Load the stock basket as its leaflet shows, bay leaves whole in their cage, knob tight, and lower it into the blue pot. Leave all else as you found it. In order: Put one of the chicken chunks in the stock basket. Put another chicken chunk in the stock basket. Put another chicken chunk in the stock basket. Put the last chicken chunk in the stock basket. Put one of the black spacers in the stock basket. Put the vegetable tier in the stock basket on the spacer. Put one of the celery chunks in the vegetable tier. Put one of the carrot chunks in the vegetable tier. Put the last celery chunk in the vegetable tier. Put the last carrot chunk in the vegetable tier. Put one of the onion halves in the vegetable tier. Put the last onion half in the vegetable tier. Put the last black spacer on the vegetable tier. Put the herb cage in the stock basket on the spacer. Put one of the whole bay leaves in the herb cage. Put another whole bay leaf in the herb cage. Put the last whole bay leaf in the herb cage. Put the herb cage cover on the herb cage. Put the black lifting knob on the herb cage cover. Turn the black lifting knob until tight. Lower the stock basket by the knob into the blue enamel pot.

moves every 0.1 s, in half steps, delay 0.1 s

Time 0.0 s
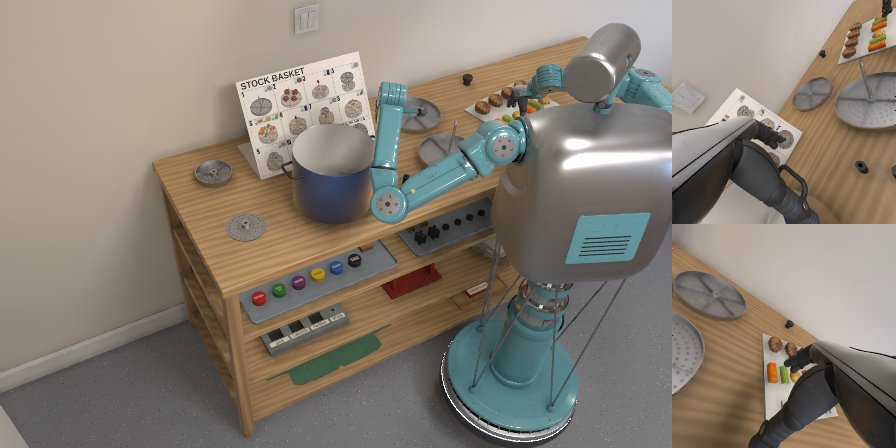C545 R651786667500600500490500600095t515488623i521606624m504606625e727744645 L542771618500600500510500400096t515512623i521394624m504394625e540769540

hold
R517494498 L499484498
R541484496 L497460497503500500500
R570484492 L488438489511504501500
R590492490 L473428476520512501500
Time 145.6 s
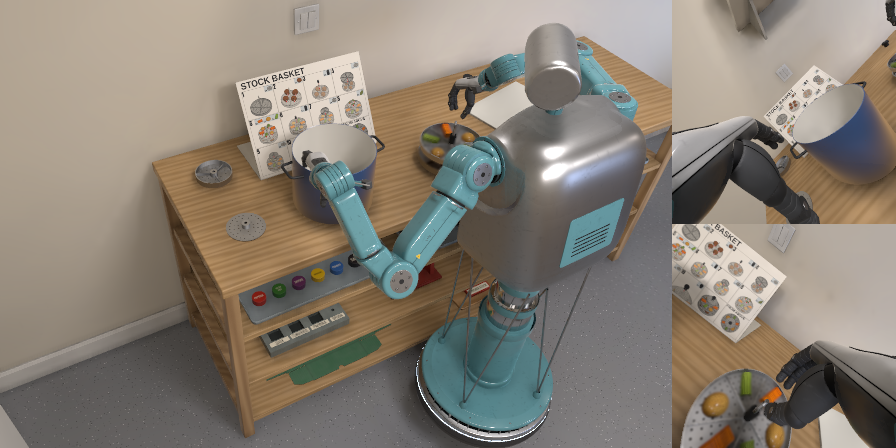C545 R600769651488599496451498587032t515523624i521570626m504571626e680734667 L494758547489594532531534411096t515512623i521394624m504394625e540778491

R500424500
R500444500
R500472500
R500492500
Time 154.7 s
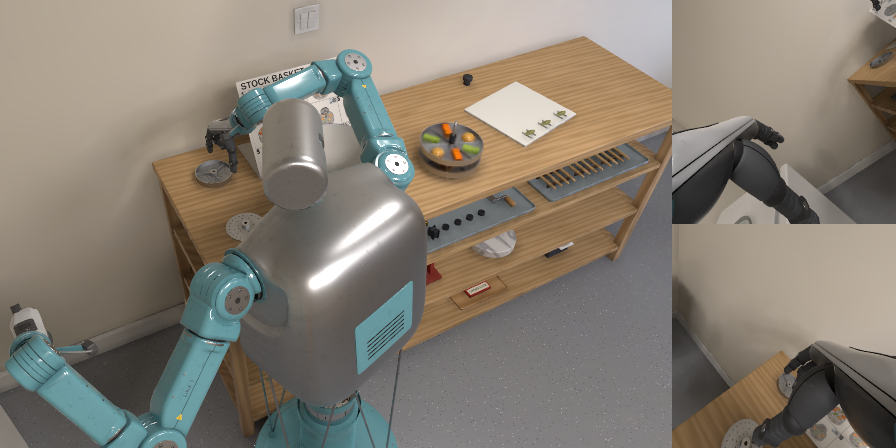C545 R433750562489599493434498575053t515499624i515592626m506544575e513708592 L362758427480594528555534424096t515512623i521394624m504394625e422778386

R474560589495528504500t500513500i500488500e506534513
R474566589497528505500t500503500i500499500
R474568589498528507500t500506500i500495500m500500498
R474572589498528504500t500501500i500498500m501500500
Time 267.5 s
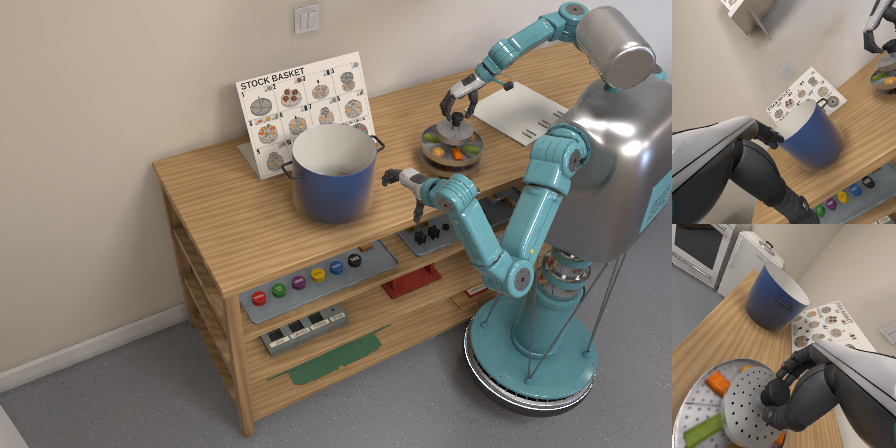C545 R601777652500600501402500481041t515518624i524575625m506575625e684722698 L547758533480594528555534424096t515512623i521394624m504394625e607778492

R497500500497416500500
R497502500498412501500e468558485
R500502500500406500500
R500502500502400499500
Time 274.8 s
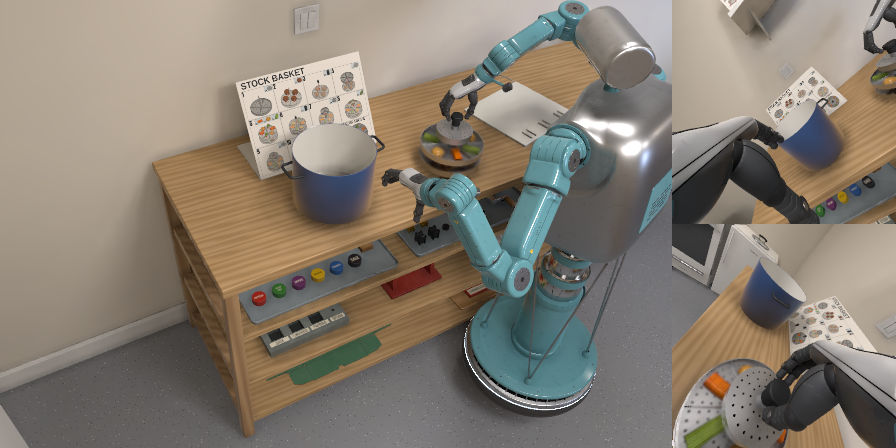C545 R600777652500600501401501486042t515518625i524575625m506576625e682720697 L547758533480594528555534424096t515512623i521394624m504394625e607778492

R498500501499418498500
R497500500500418500500e482558495
R499502498500412500500
R501504502500402500500
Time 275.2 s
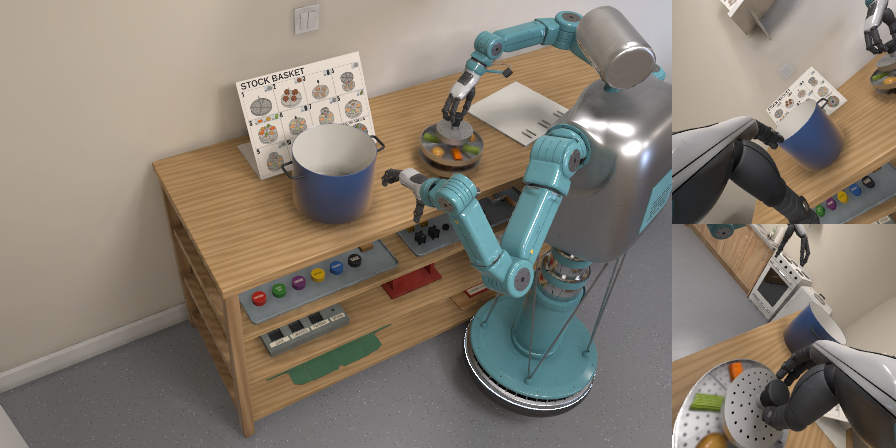C545 R600777652500600500427500431042t515518625i524575625m506576625e682728698 L547758533480594528555534424096t515512623i521394624m504394625e607778492

R500500500500396500500
R499500498500394500500
R499500498500416500500
R502500499502456499500
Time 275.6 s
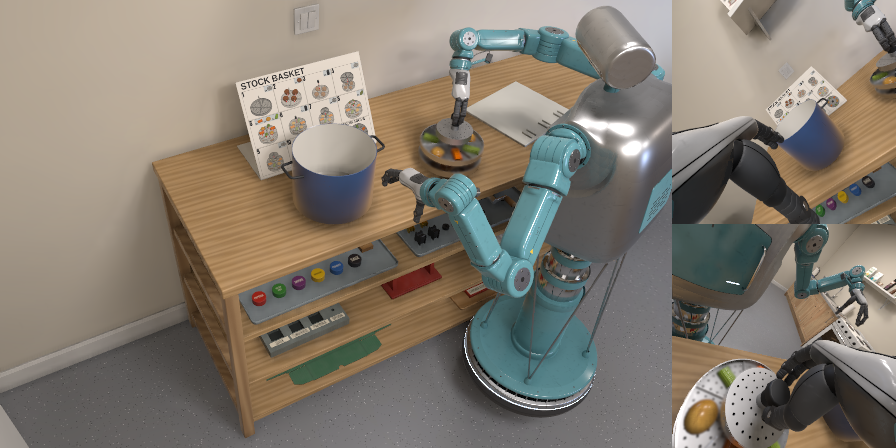C545 R600777652500600499493499400042t515518625i524575625m506576625e669736688 L546758533480594528555534424096t515512623i521394624m504394625e607778492

R501500502
hold
hold
hold
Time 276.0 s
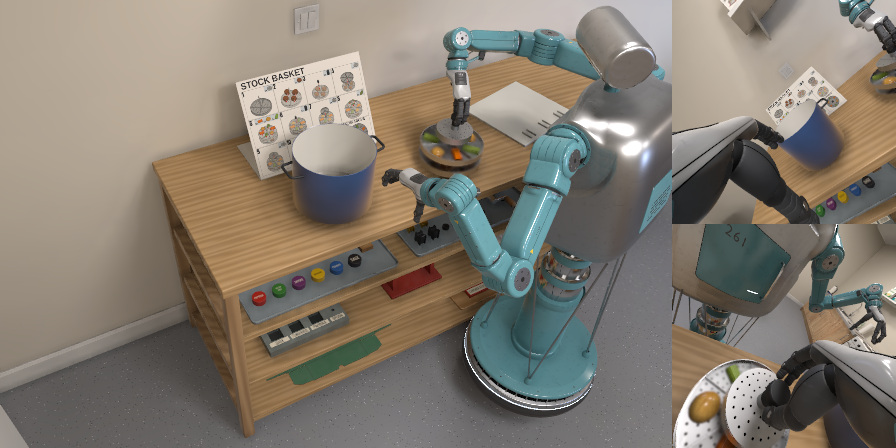C545 R600777652500600500504500400042t515518625i524575625m506576625e664735684 L547758534480594528555534424096t515512623i521394624m504394625e607778492

Rt500503500i500498501m501497500
Rt500506500i500496501m501495500
Ri500495500m500495500
Rt500505500i500494500m500495500
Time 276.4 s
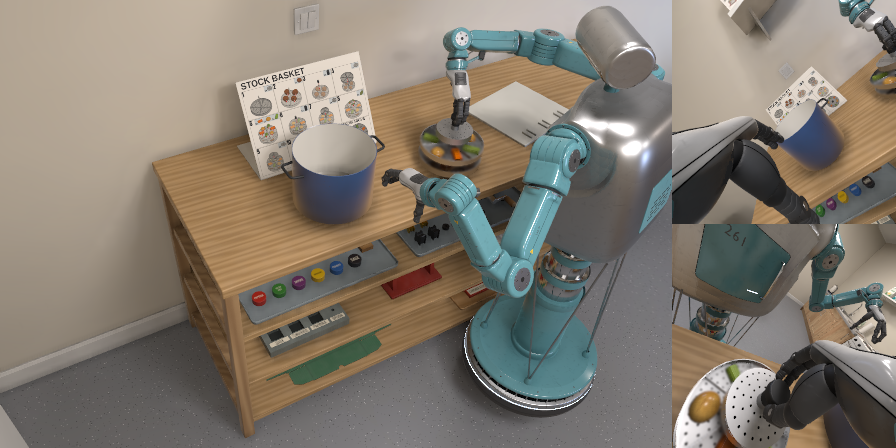C545 R600777652500600500504500400035t515522625i524572626m507572625e664735684 L547758533480594528555534424096t515512623i521394624m504394625e607778492

Rt500505499i500496499m500498499
Rt501516496i499492498m500493497
Rt502526492i498488496m499489495
Rm499489496
R499500498500508500500i498487497m499488497
R499500498500544500500m500489497
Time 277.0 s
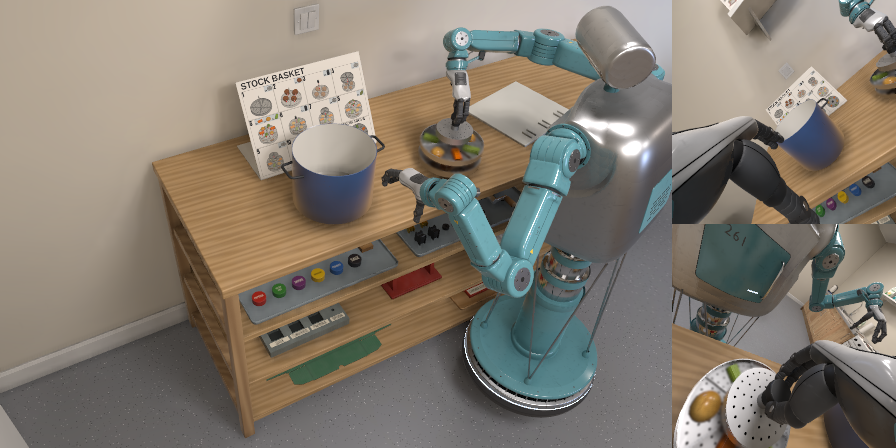C545 R600777652500600500504500400029t515525624i524569625m506569625e664735684 L547758534480594528555534424096t515512623i521394624m504394625e607778492

R500500500500584500500t502523493i499488497e568498560
R498500501498606501500t501521494i499489497m500491497
R498500501498608501500t501519495i499490498
R498500501498600501500t501517496i499491498m500493498
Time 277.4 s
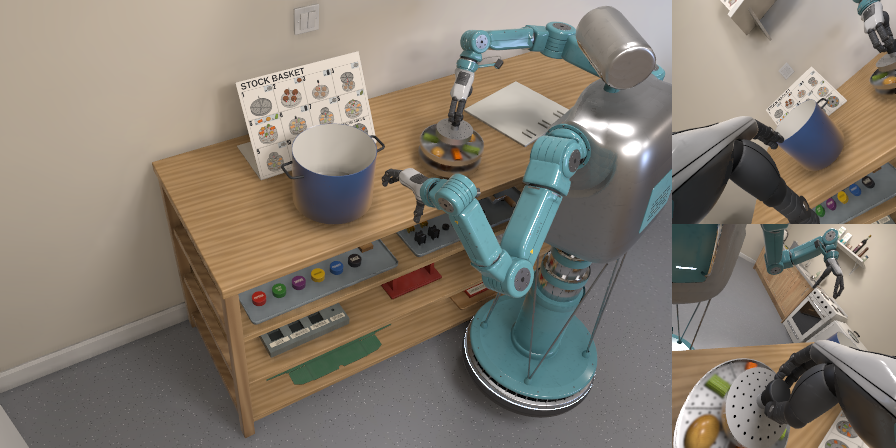C545 R600777652501600500445501416029t516524624i524568625m506569625e676735693 L547758533480594528555534424096t515512623i521394624m504394625e607778492

R500500500498592501500t501516496i498492498
R500500500500588500500t500515496m500494498
R500500500500586500500t500514497i499493498
R498502501500588500500t501513497m500494498
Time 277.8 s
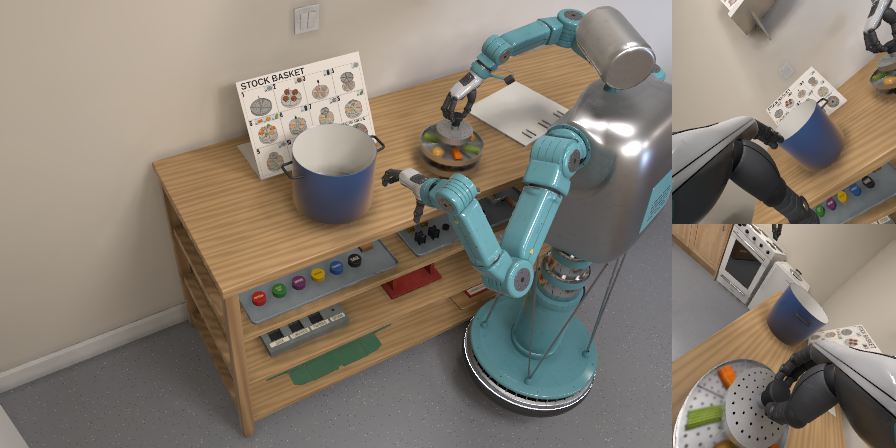C545 R600777651501600500405501469029t515524624i524569625m506569625e684727698 L547758533480594528555534424096t515512623i521394624m504394625e607778492

R498502501500596500500
R500500503500604500500t502514497
R500500500498610501500t502515497
R500500500500610500500t502515496i498492498m499493498
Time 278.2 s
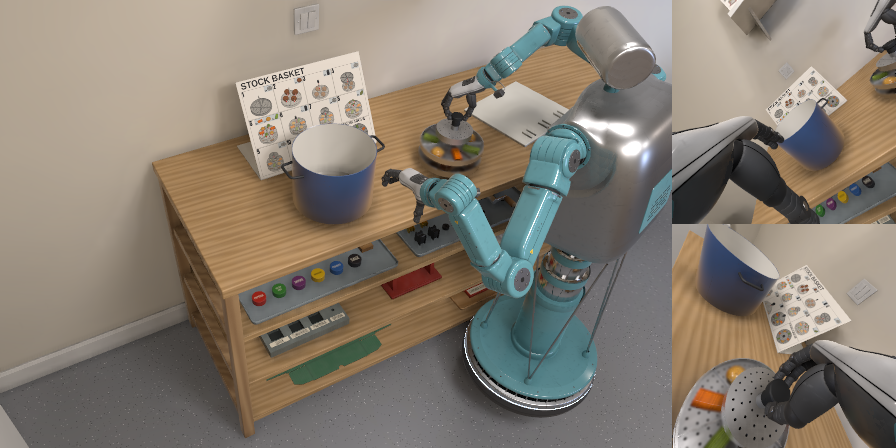C545 R600777652501600500408501539029t515524624i525569625m507569625e677723694 L547758533480594528555534424096t515512623i521394624m504394625e607778492

R500500500500608500500e426498434
R500502500500608500500e431486428
R501500502503610500500t501516496e435486424
R501500502503610500500t502517496i499491498m500492498e441498424
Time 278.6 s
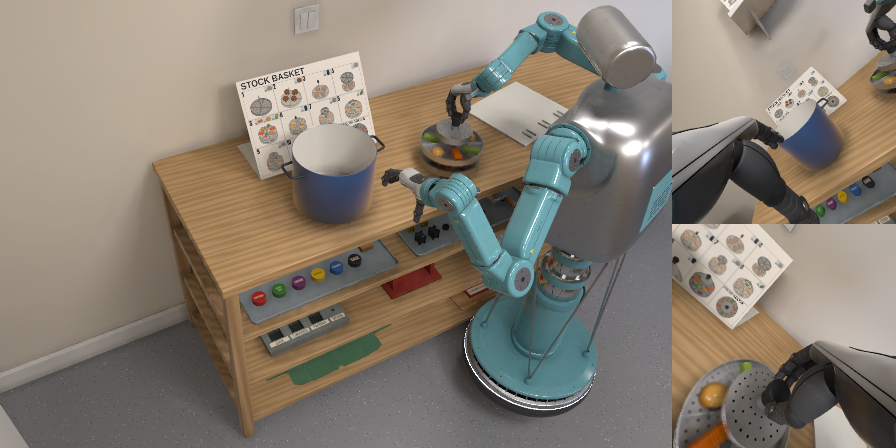C545 R600777652500600499465501594029t515524624i524569625m506569625e663722681 L547758533480594528555534424096t515512623i521394624m504394625e607778492

R501500502500608500500t501518496e451506429
R501500502500606500500m500492497e459498429
R503502500502606499500e465482424
R502500499503600500500t502517496i498492498m500493498e472478426
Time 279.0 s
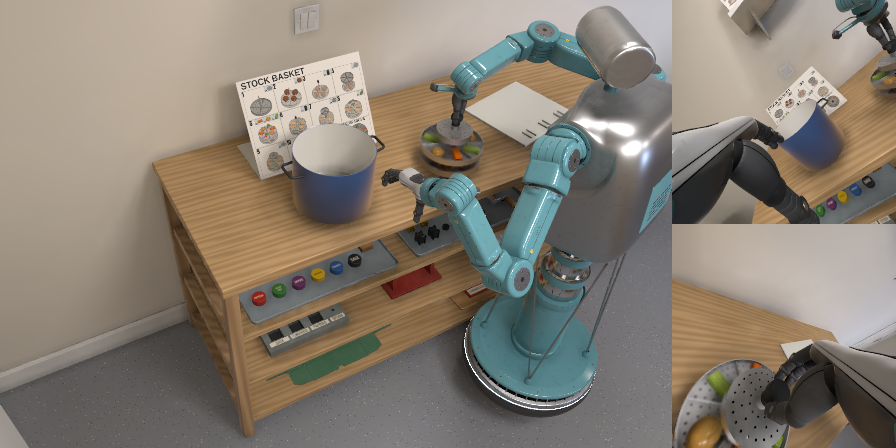C545 R600778652501600500543500590029t515524624i525568625m506569625e652721665 L546758533480594528555534424096t515512623i521394624m504394625e607778492

R500498500501564502500t501516496i498493498m500494498
Rm500494498
R500500500t501515496
R500500500500500500500
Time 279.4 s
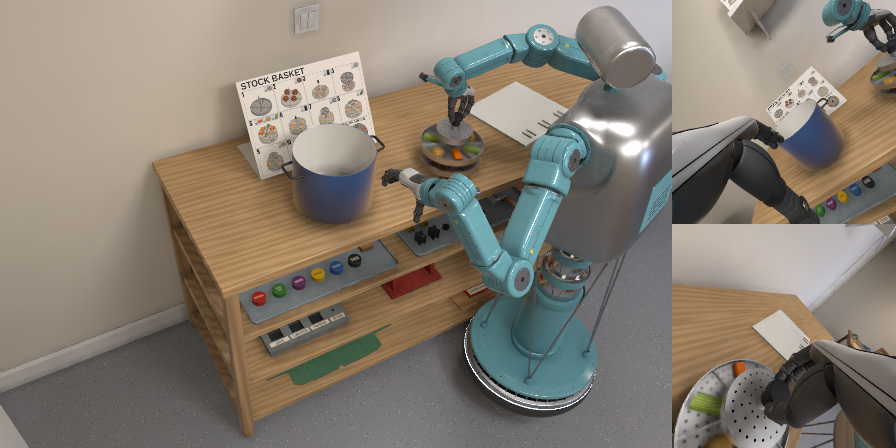C545 R600777652500600500574500567029t516524624i524569625m507569625e648719655 L546758534480594528555534424096t515512623i521394624m504394625e607778492

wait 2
Rt501513497i499494498m500495498
Rt500504499i500498499m500498499
Rt500499500i500501500m500501500
Rt500499500i500501500m500501500
Rt500498500i500502500m500502500
Rt500498500i500502500m500502500
Rt500496500i500504500m500505500
Ri500504500m500504500
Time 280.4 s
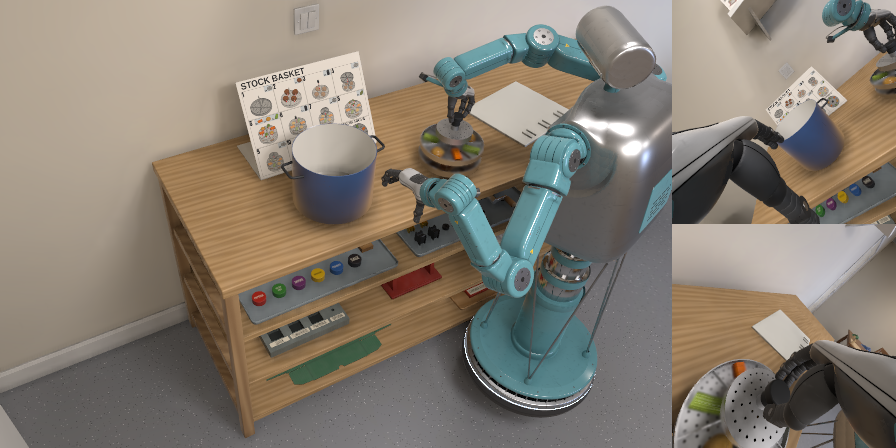C545 R600777652500600500574500567036t516521624i524572625m507572625e648719655 L547758533480594528555534424096t515512623i521394624m504394625e607778492

Rt500498500
hold
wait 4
R500500500500492500500
R500502500500456500500e514498531
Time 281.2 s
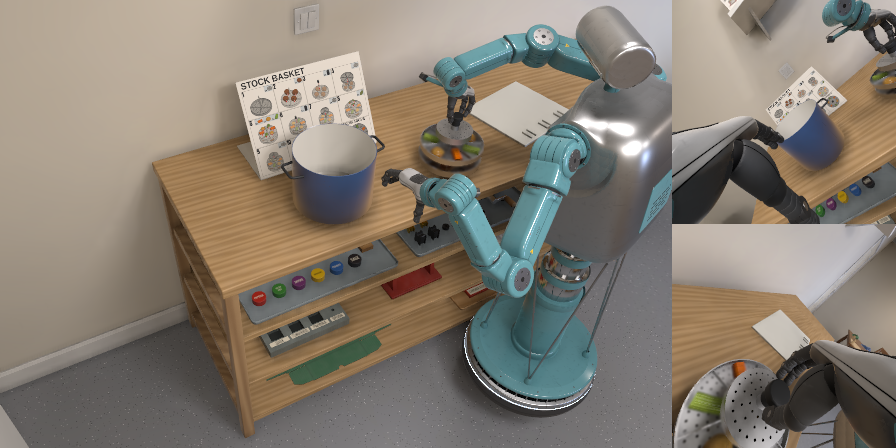C545 R600777652500600500574500567042t515518624i524575625m507576625e648719655 L547758533480594528555534424096t515512623i521394624m504394625e607778492

R500502500500416500500e523502557
R501500502500398500500
R500498500500394500500e539498572
R500498500500394500500
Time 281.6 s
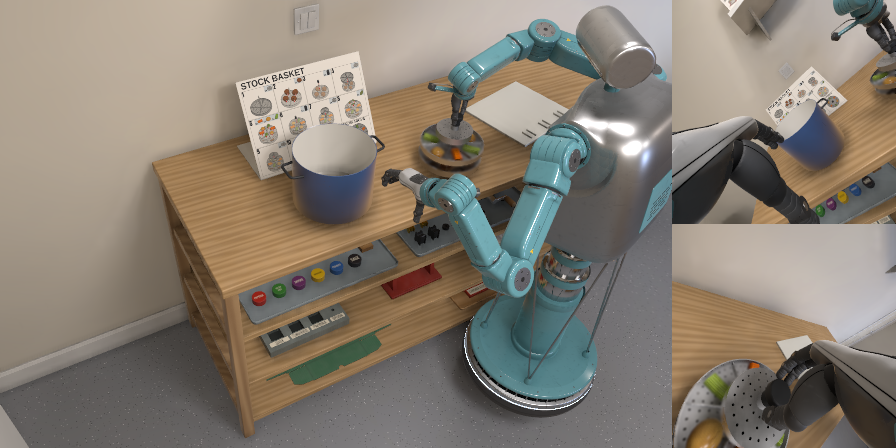C545 R600778652500600500531500595042t515518624i524575625m507576625e652718665 L547758534480594528555534424096t515512623i521394624m504394625e607778493

R500500500499394498500
R500500500499394498500
R502500499500394500500
R503500500500394500500
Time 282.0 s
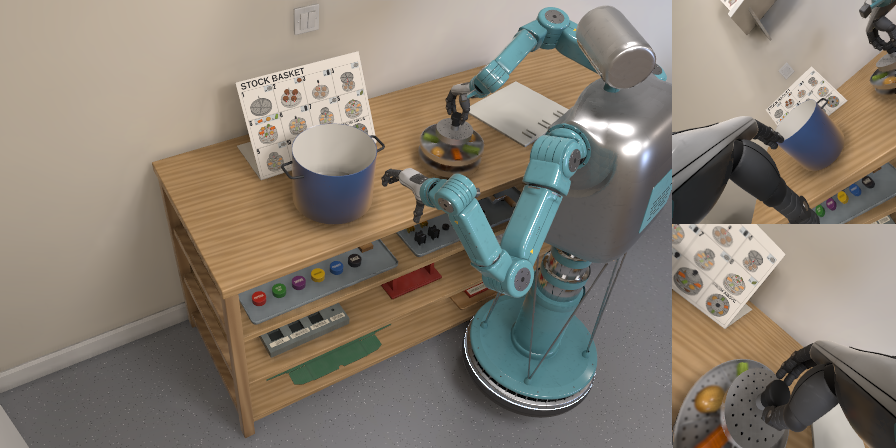C545 R600777652500600500454500589042t515518624i524575625m507576625e663717680 L547758533480594528555534424096t515512623i521394624m504394625e607778492

R501502502499394498500e574502563
R500502500499394498500
R500500500497394500500
R498500501497404500500
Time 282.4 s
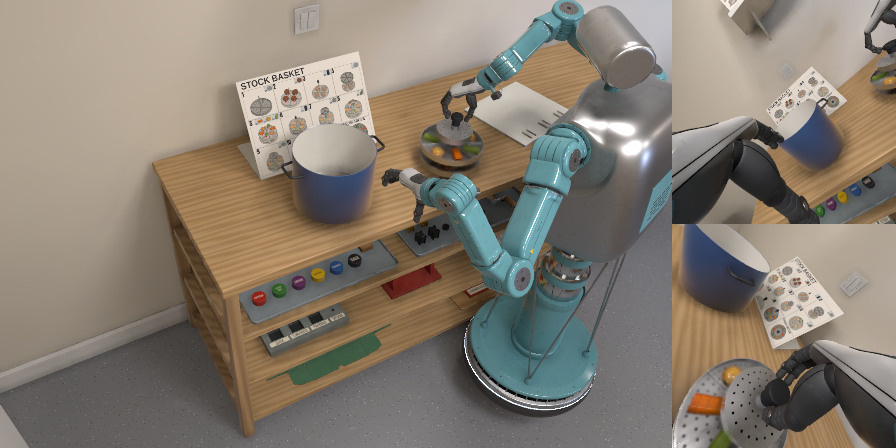C545 R600778652501600501404500529042t515518624i524575625m507576625e677718693 L547758533480594528555534424096t515512623i521394624m504394625e607778493

R498500504497414500500
R498500501497418500500
R498500501499418498500
R498500501500416500500e482554495
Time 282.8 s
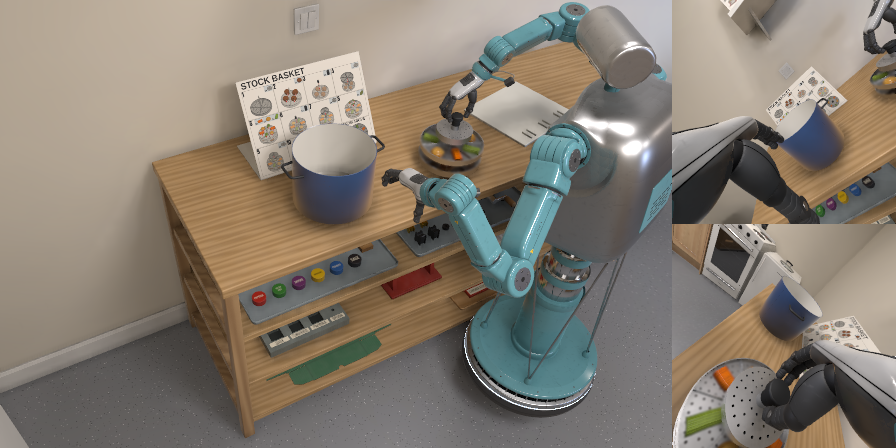C545 R600777652500600500407500463042t515518624i524575625m507576625e684723698 L547758533480594528555534424096t515512623i521394624m504394625e607778492

R500502500500410500500
R500502500500402500500
R499500498500396500500
R499500498500396500500
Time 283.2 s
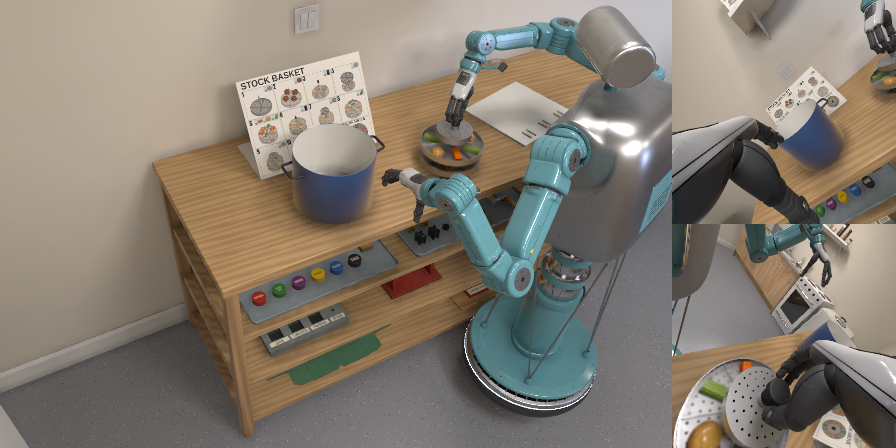C545 R600777652501600500449500414042t515518624i524575625m507576625e677733694 L547758534480594528555534424096t515512623i521394624m504394625e607778492

R500500497500424500500
R502500499500466500500
hold
hold
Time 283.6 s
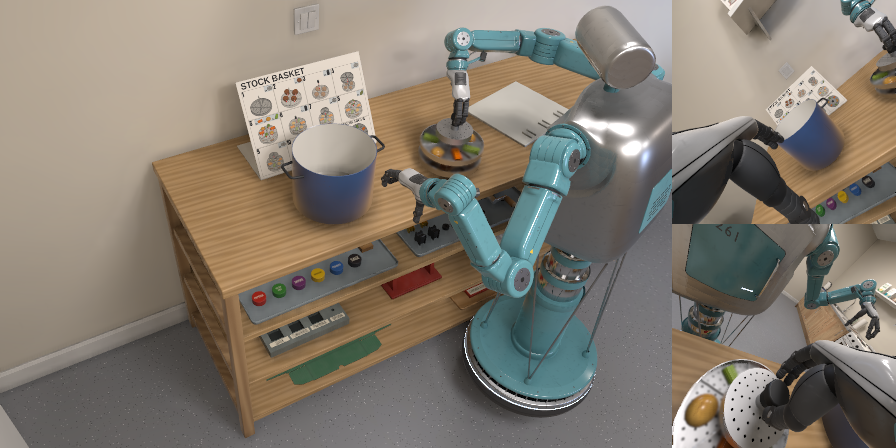C545 R600777651500600499500499400042t515518624i524575625m507576625e666735685 L546758533480594528555534424096t515512623i521394624m504394625e607778492

hold
hold
Rt500505500i500497500m500496500
Rt500506500i500496500m500495500
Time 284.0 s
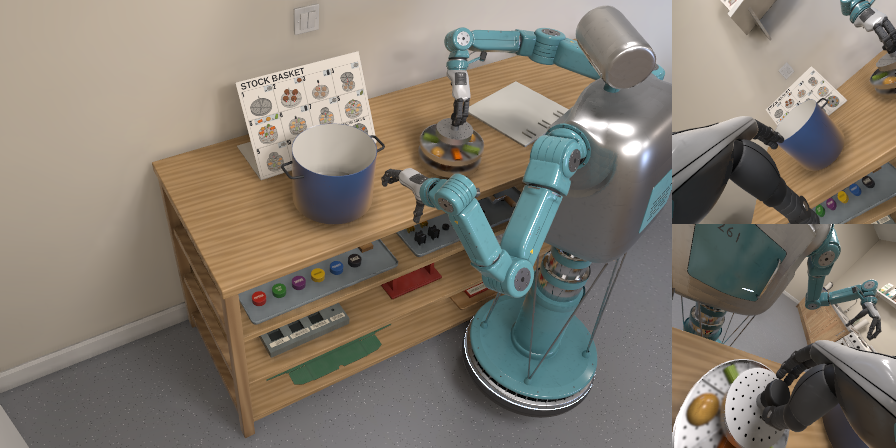C545 R600777652500600499500499400042t515518624i524575625m507576625e666735685 L546758533480594528555534424096t515512623i521394624m504394625e607778492

Ri500496500m500495500
Rt500504500i500496500m500495500
Rt500499500i500496500m500496500
Rt500502499i499500500m500499499
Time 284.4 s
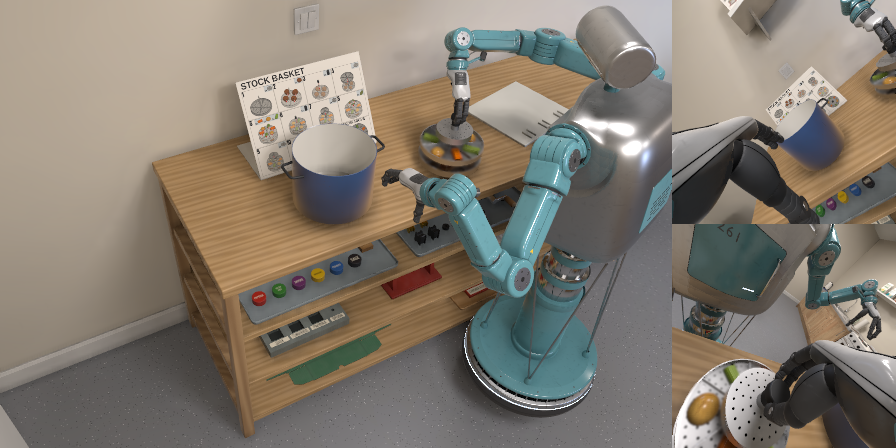C545 R600777652500600499500499400032t516522625i524569625m507570626e666735685 L547758533480594528555534424096t515512623i521394624m504394625e607778492

Rt501514497i499496499m500494498
Rt502525493i498491498m499490496
Rt502529491i499488497m499487495
Rt502526491
R499500498502512499500t502526492i499488497
R499502498503552500500t502524493m500487496e541496538
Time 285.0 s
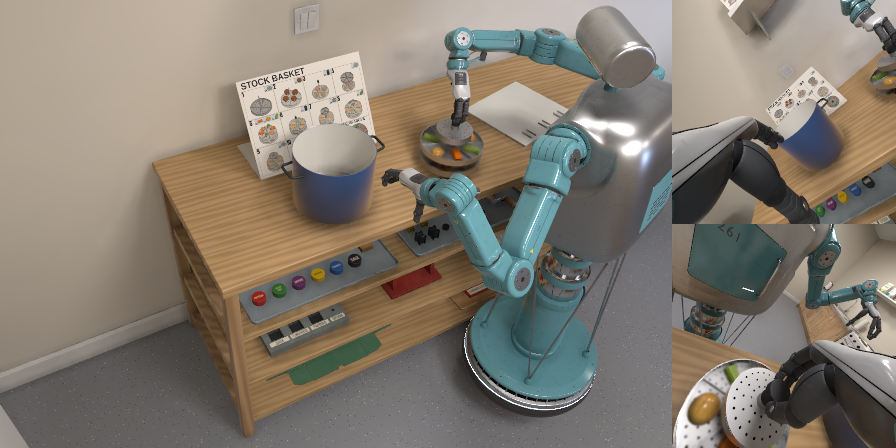C545 R600777652500600499500499400028t515525624i524569625m506569625e666735685 L547758534480594528555534424096t515512623i521394624m504394625e607778492

R500502500501590502500t502522493i498489497m500488496
R500502500498604501500t501521494i498491498m500490497
R498502501498602501500t501519495i499492498m499491497e563468541
R498502501500594500500t501518495i499493498
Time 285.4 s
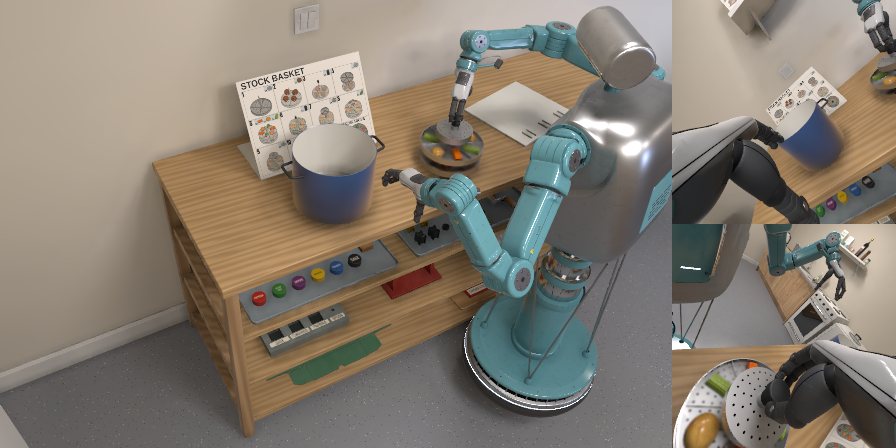C545 R600777652500600501448501415029t515525624i524569625m507569625e677734695 L547758533480594528555534424096t515512623i521394624m504394625e607778492

R500502500498588501500t501517496
R500502500498586501500m500492498
R498502501500588500500e497478497
R498502501500592500500t501518495m500491497
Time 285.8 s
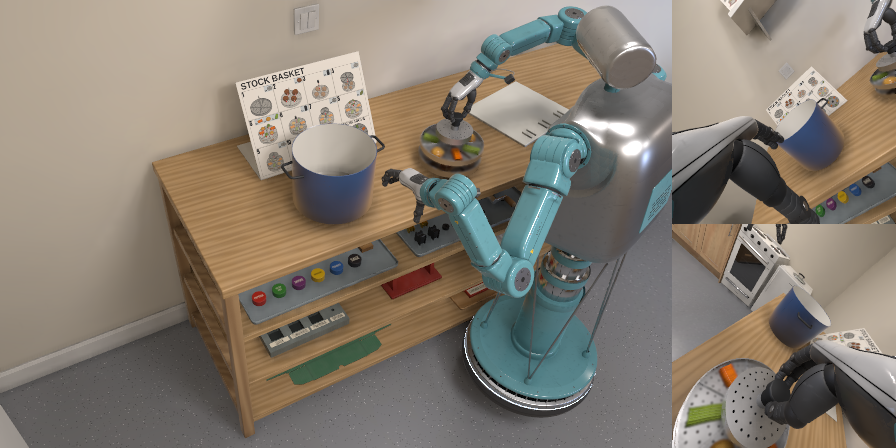C545 R600777652500600500406500465029t515524624i524569625m506569625e684724698 L547758533480594528555534424096t515512623i521394624m504394625e607778492

R498502501500600500500
R498502501500606500500e442484461
R498502501500610500500
R498502501500610500500t502519495i499492498e425494438
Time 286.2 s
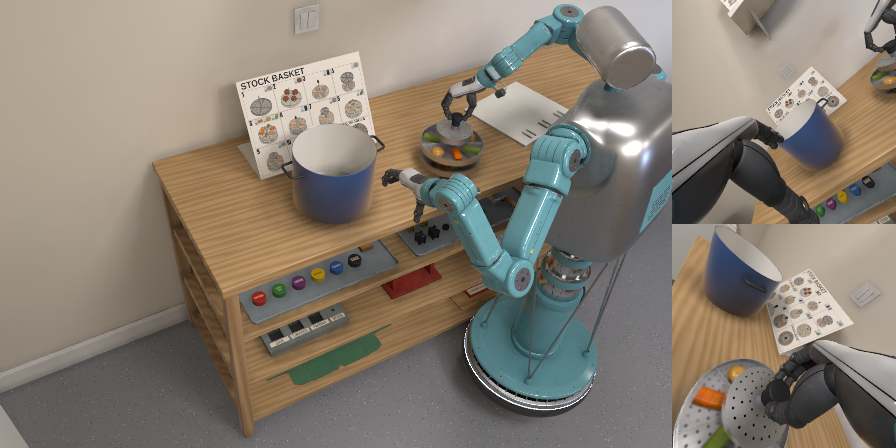C545 R600778652501600500406501535029t515525624i524569625m506569625e676721693 L547758533480594528555534424096t515512623i521394624m504394625e607778492

R498502501500610500500
R501502502502610499500t502520495m499490497e431500428
R501502502502610499500e435502424
R500500500502610499500
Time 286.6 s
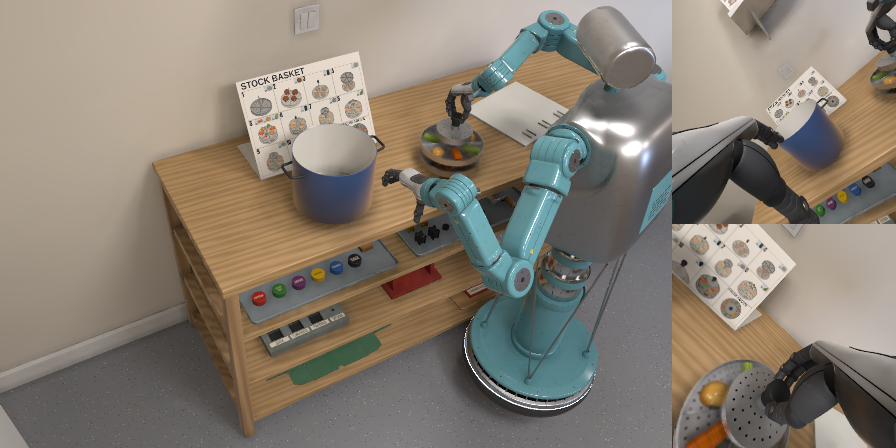C545 R600778652500600499461501592029t515524624i524569625m506569625e662721680 L547758533480594528555534424096t515512623i521394624m504394625e607778492

R500502500500608500500e454510429
R501502502500608500500e462486427
R501502502502608499500e467478423
R500500500502598499500e472484426
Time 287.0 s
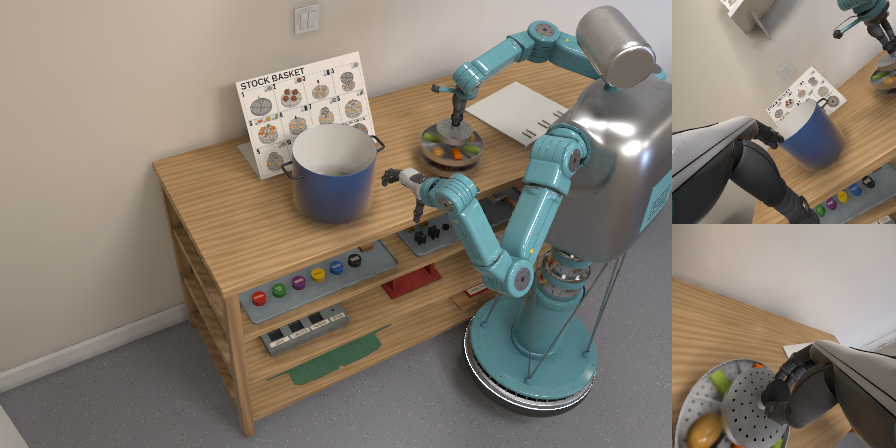C545 R600778652500600499539501592029t515524624i524569625m506569625e652721664 L547757533480594528555534424096t515512623i521394624m504394625e607778492

R500500500501558502500t501519495i499493499m500492497
R500500500500520503500
hold
Rt502517495
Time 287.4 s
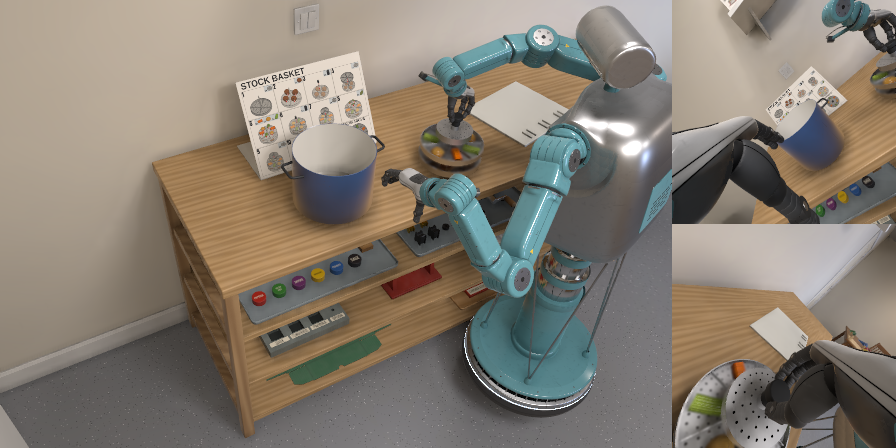C545 R600778652500600500577500564029t515524624i524569625m506569625e648719655 L547758533480594528555534424096t515512623i521394624m504394625e607778492

Rt501512497i499495499m500494498
Rt500503500i500499500m500498500
Rt500499500i500501500m500501500
Rt500499500i500501500m500501500
Rt500499500i500502500m500502500
Rt500498500i500503500m500502500
Rt500495500i500505500m500505500
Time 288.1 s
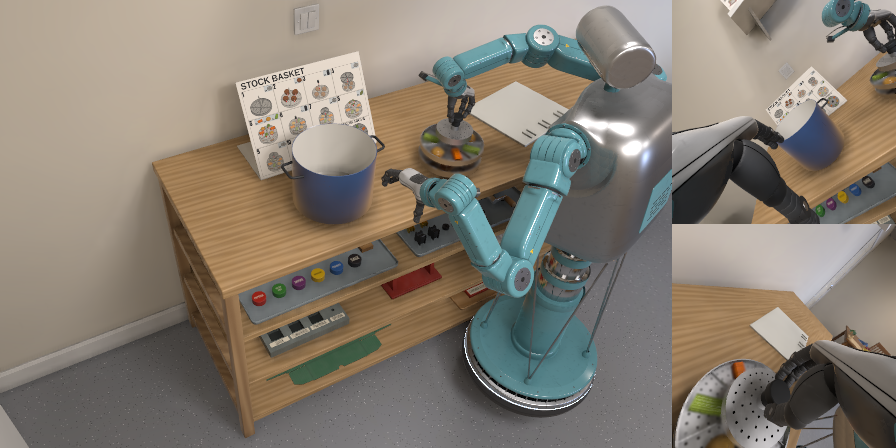C545 R600778652500600500576500564034t515522625i524571625m506571625e648719655 L547758533480594528555534424096t515512623i521394624m504394625e607778492

Rt500496500m500504500
hold
hold
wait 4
R500500500502490499500
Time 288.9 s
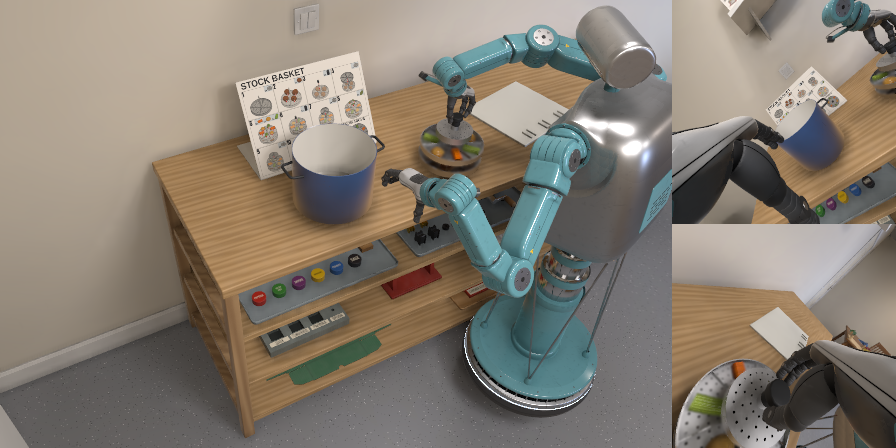C545 R600778652500600500576500564042t515518625i524576625m506576626e648719655 L547758533480594528555534424096t515512623i521394624m504394625e607778492

R501502502500448497500e515502535
R501502502500406500500e526502565
R500500500498388501500e535500576
R500498500500386500500
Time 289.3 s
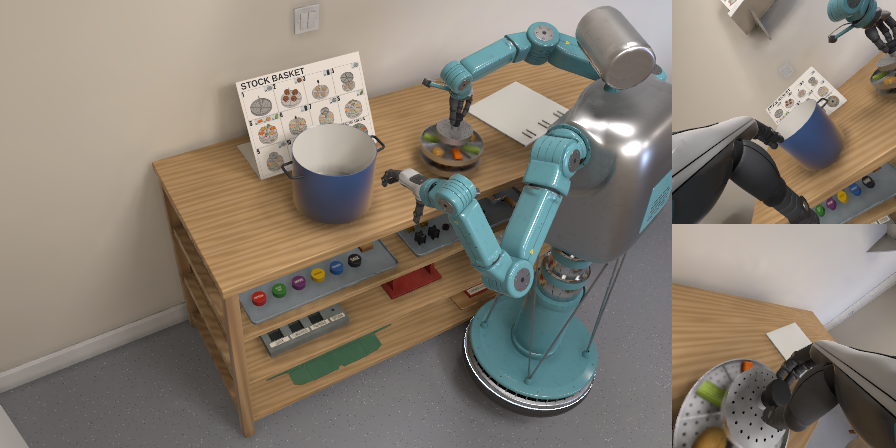C545 R600778652500600500549500587042t515518625i524576625m506576626e651719662 L546758533480594528555534424096t515512623i521394624m504394625e607778492

R499500498500386500500e546496574
R502500499500386500500
R503500500499386498500
R501500502499386498500
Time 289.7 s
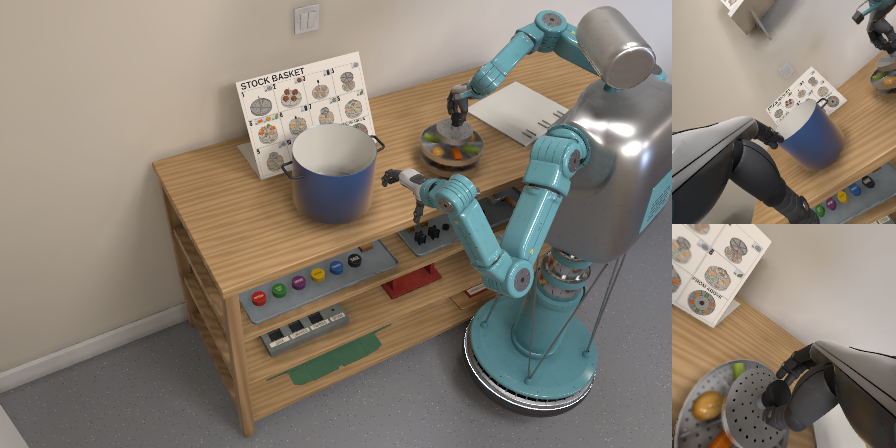C545 R600778652500600500466500594042t515518625i524576625m506576626e661718678 L546758533480594528555534424096t515512623i521394624m504394625e607778492

R500500500499386498500
R500502500499386498500
R500502500497392500500e566516548
R500500500497398500500
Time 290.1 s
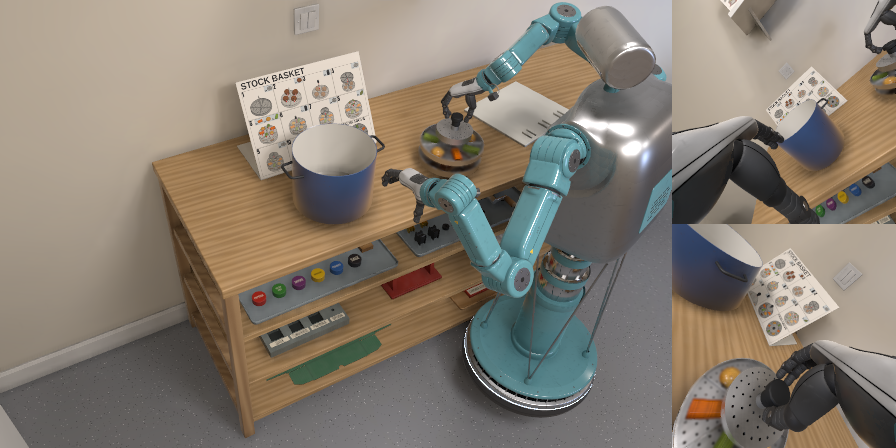C545 R600778652501600501407501536042t515518625i524576625m506576626e676720693 L547758533480594528555534424096t515512623i521394624m504394625e607778492

R500500500498406501500
R498502501497414500500
R498500504499418498500
R498500501499416498500
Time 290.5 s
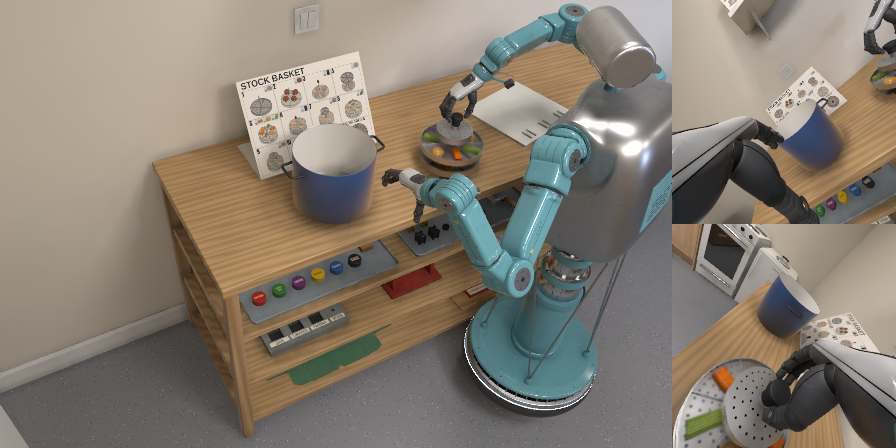C545 R600778652500600501406501467042t515518625i524576625m506576626e684724698 L547758533480594528555534424096t515512623i521394624m504394625e607778492

R499500498498412501500e468568485
R499500498498406501500
R498502501500394500500
R500500500500408500500
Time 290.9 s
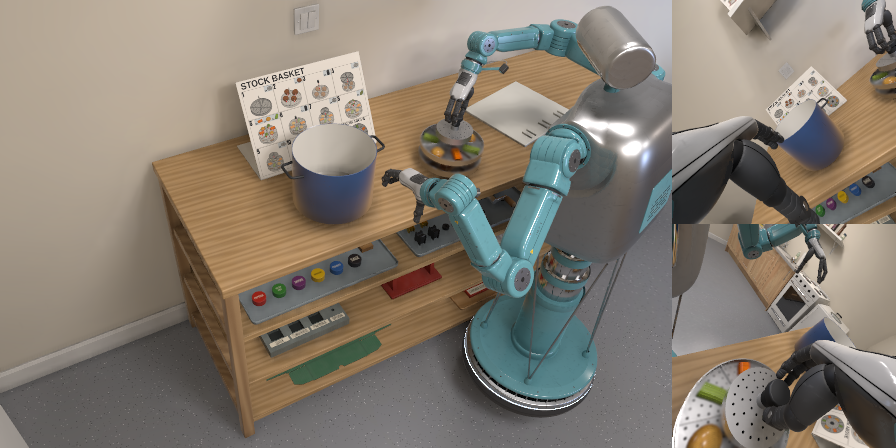C545 R600778652500600500444500417042t515518625i524576625m506576626e678735695 L547758534480594528555534424096t515512623i521394624m504394625e607778492

R500500497500450500500
hold
hold
hold
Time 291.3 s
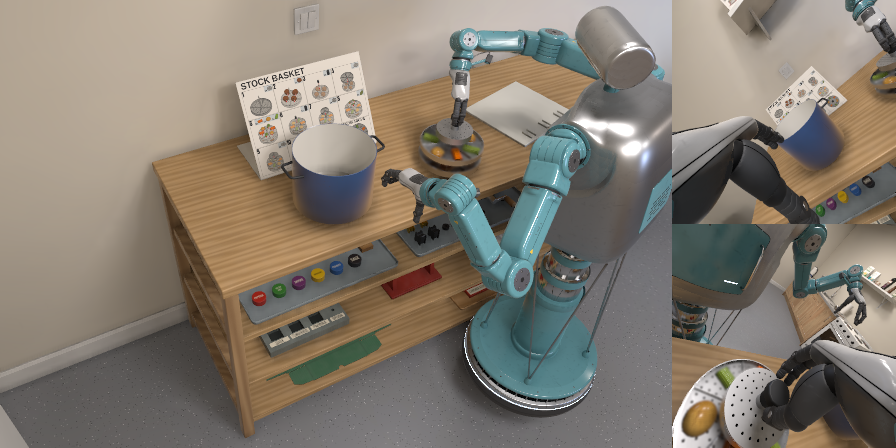C545 R600778652500600499484499401042t515518625i524576625m506576626e669737688 L547758533480594528555534424096t515512623i521394624m504394625e607778492

R500500500502500499500
R500500500t500504500i500498500m500497500
Rt500507500i500495500m500495500
Ri500495500m500495500
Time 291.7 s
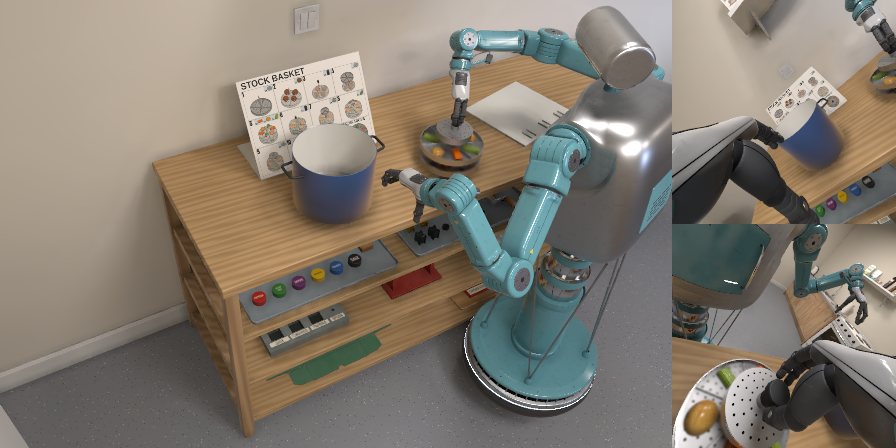C545 R600778652500600500484500401041t515519625i524575625m506575626e669737688 L547758533480594528555534424096t515512623i521394624m504394625e607778492

Rt500505500i500495500m500495500
Rt500499500i500495500m500495500
Rt501504499i499498500m500498499
Rt501516496i499494498m500494497
Rt502527492i498489497m500490496
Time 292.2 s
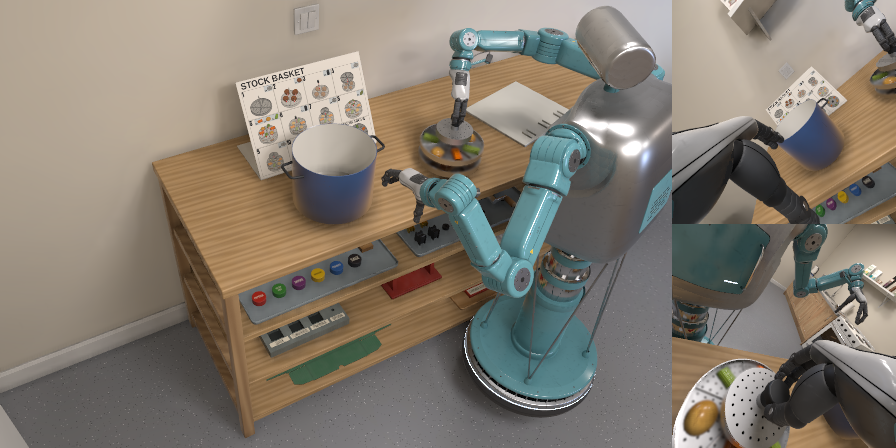C545 R600778652500600500484500401030t515523624i524569625m506569625e669737688 L547758533480594528555534424096t515512623i521394624m504394625e607778492

Rt503530490i498487496m500487495
Rt503530490i498486496m500486495
R500500500500504500500
R500506500500542500500t503529490
R500514500501584502500t503528491m499487495
R500514500501600502500t502527492i499487497m499488496e568484547
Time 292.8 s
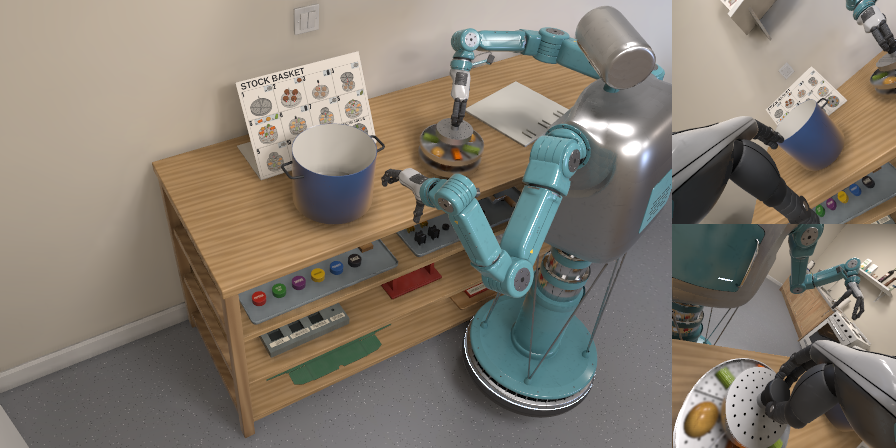C545 R600778652501600500472500404028t515525624i524569625m507568625e672737690 L546758533480594528555534424096t515512623i521394624m504394625e607778492

R500514500500596500500t502526492i499488497e554470535
R498514501497592500500t503525492m500489496e534466521
R500514500497588500500i498489497e521478511
R500514500499588498500t503524493m500490497e504488502
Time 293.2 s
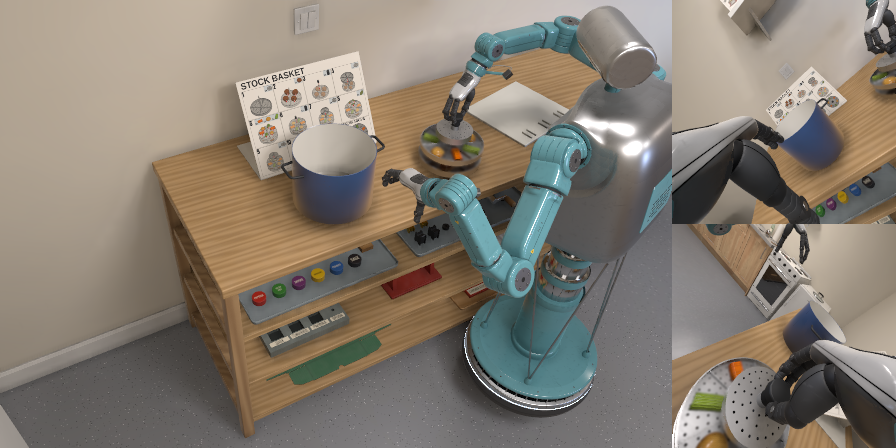C545 R600778652500600501416500445028t514524624i525568625m506568625e683731698 L547758533480594528555534424096t515512623i521394624m504394625e607778493

R500514500500592500500
R500514500500600500500
R500514500500606500500
R498514501500610500500t505525492m499489496e429498453
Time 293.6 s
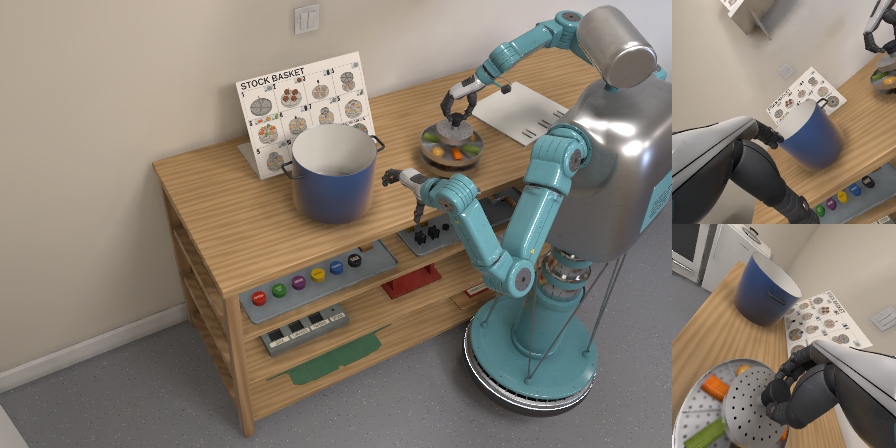C545 R600778652500600500401500510028t513525624i524568625m507569625e681728697 L547758533480594528555534424096t515512623i521394624m504394625e608778492

R498512501502614499500e422496441
R498512501502614499500e421500431
R500512500502600499500e433488433
R501512502502578499500t507527492i498489497m500488496e451470442
